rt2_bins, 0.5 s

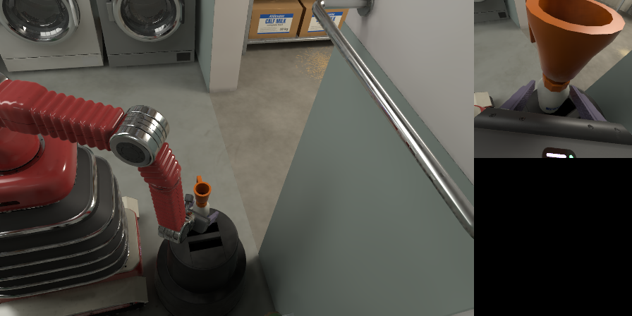R 563 -68 461, 48 57 -67, 77 -64 1, 93. Camera 381 -755 1654, 24 59 -77, 96 -25 11

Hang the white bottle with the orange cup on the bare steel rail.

0 128 128 128 128 128 128 99
